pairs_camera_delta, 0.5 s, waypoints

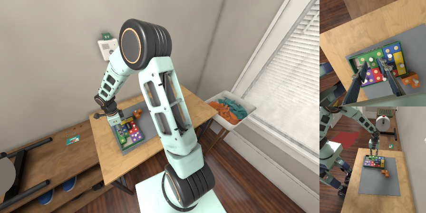R -257 156 697, -1 70 71, -46 -64 62, 40. Base. Camera 703, 0 -70 -71

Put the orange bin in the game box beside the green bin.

position x=+52 y=-141 z=+129 rotation rx=+0.3 ry=-1.9 rz=-2.0 | base forward=+0 left=+0 turn_left=+0.0
